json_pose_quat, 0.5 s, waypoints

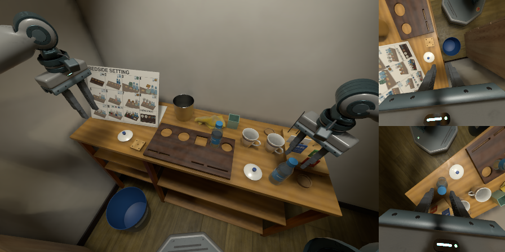R 377 -402 184, 0 0 -100, 91 41 0, 52. L 572 335 277, 0 0 -100, -90 43 0, 37. Base. Camera 133 -6 652, 67 -5 -74, -7 -100 0
{"right": {"position": [0.377, -0.402, 0.184], "rotation": [0.001, 0.543, 0.840, -0.001], "gripper": 0.052}, "left": {"position": [0.572, 0.335, 0.277], "rotation": [0.002, -0.532, 0.847, 0.000], "gripper": 0.037}, "base": [0.000, 0.000, 0.000]}

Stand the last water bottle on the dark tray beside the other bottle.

{"right": {"position": [0.376, -0.398, 0.159], "rotation": [0.000, 0.543, 0.840, 0.000]}, "left": {"position": [0.572, 0.334, 0.277], "rotation": [0.001, -0.531, 0.847, 0.000]}}
